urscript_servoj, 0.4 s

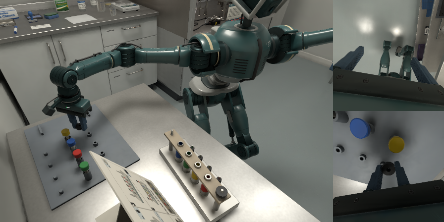R joints 92 112 -82 67 85 -98 -9, 142 -752 67, -1 -1 -100, -59 -80 1, 29. L joints 120 41 -79 100 -60 115 -112, 377 177 290, 0 0 -100, 0 -100 0, 110. Torso joints 259. Base. Camera 775 -654 606, -72 28 -63, 35 94 3
servoj([1.5986, 1.9597, -1.4353, 1.1658, 1.4858, -1.7128, -0.1650]) # right
rq_move(188) # right
servoj([2.0986, 0.7196, -1.3708, 1.7436, -1.0408, 2.0088, -1.9554]) # left
rq_move(0) # left
set_torso([0.259])
set_base([0.000, 0.000, 0.0000])

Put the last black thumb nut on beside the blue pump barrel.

servoj([1.6240, 1.9864, -1.4191, 1.3534, 1.4995, -1.7649, -0.2978]) # right
rq_move(255) # right
servoj([2.0947, 0.7233, -1.3719, 1.7509, -1.0432, 2.0040, -1.9543]) # left
set_torso([0.261])
set_base([0.000, 0.000, -0.0001])
